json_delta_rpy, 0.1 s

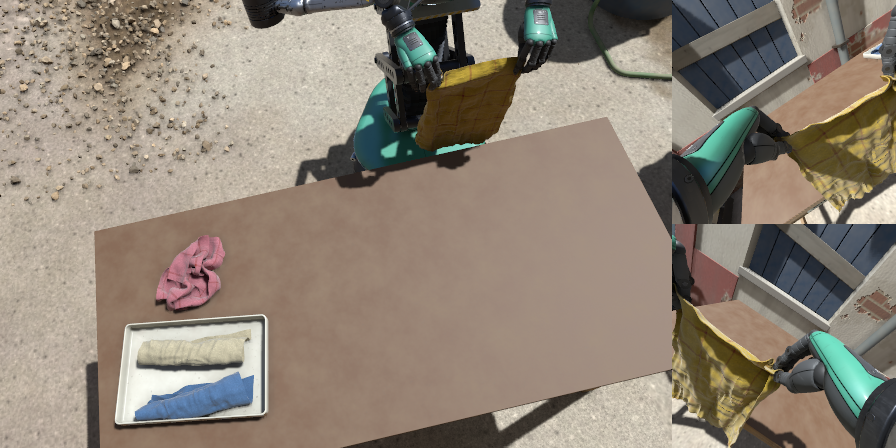R 458 -117 1089, 30 24 -92, 92 19 35, 0, tips 17 40 125, 25 52 126, 9 50 127, -13 47 122, -27 49 109. L 452 100 1082, 31 -22 -93, -94 10 -33, 0, tips 16 -48 124, 24 -55 127, 5 -50 126, -13 -47 122, -28 -48 110. Base. Camera 1280 -412 2154, -42 0 -91, 16 98 -7

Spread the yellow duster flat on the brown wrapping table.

{}
